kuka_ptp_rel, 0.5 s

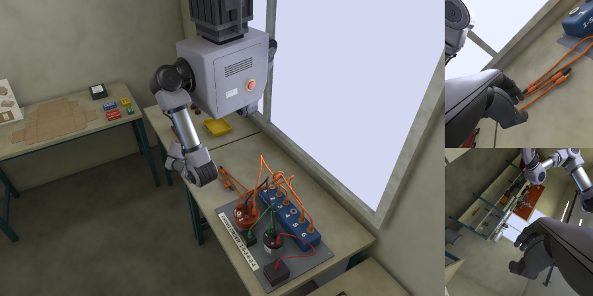R joints 11 0 79 -95 85 5, 495 -2 1169, 66 74 -10, -74 67 0, 30, tips 15 24 124, 22 69 125, 5 69 125, -11 40 66, -27 37 59. L joints -37 1 105 -132 70 68, 148 59 922, 11 -12 -99, 4 99 -12, 22, tips 15 -28 124, 22 -66 125, 5 -65 125, -11 -40 66, -27 -38 59. Torso joints 759. Base. Camera -856 614 1983, 64 -43 -64, -60 -80 -6

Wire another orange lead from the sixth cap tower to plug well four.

R: PTP_REL {A1 -0.09, A2 0.03, A3 0.08, A4 0.02, A5 0.01, A6 0.02}
R: GRIP(30.3)
L: PTP_REL {A1 -0.08, A2 -0.05, A3 0.00, A4 -0.02, A5 -0.02, A6 -0.05}
L: GRIP(22.4)
SET_base({forward -51.5, left -36.5, turn_left 0.00})
